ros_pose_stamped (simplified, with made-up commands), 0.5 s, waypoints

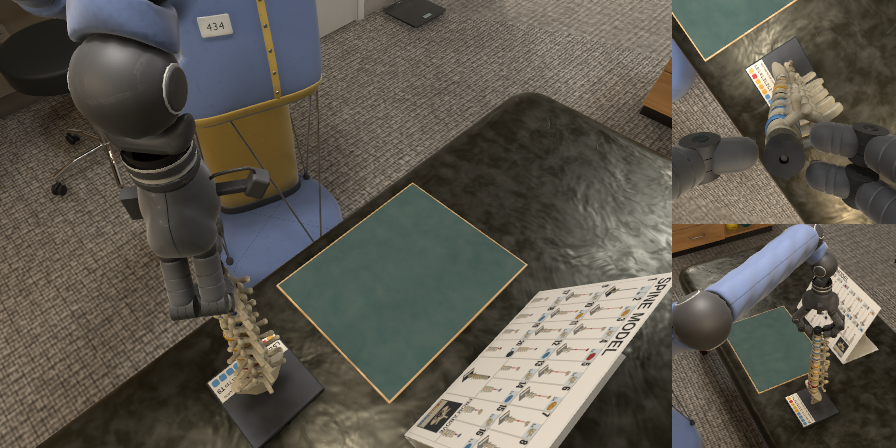R 774 -211 1088, -1 0 -100, 96 -28 -1, 32, tips 0 -29 158, 15 26 160, -15 26 160. Base. Camera 1097 -186 1551, -56 23 -79, 41 91 -3
pose: {position: {x: 0.7741, y: -0.2113, z: 1.0879}, orientation: {x: -0.801, y: -0.599, z: 0.003, w: 0.002}}
gripper: {position: 0.0325}
thumb: {thumb_x: 0.0000, thumb_y: -0.0287, thumb_z: 0.1581}
index: {index_x: 0.0152, index_y: 0.0261, index_z: 0.1596}
middle: {middle_x: -0.0152, middle_y: 0.0265, middle_z: 0.1601}
base: {forward: 0.0000, left: 0.0000, turn_left: 0.000}

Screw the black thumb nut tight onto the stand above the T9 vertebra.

pose: {position: {x: 0.7733, y: -0.2113, z: 1.0888}, orientation: {x: -0.452, y: -0.892, z: 0.004, w: 0.001}}
thumb: {thumb_x: 0.0000, thumb_y: -0.0293, thumb_z: 0.1582}
index: {index_x: 0.0152, index_y: 0.0257, index_z: 0.1597}
middle: {middle_x: -0.0152, middle_y: 0.0264, middle_z: 0.1602}
base: {forward: 0.0001, left: 0.0000, turn_left: 0.000}
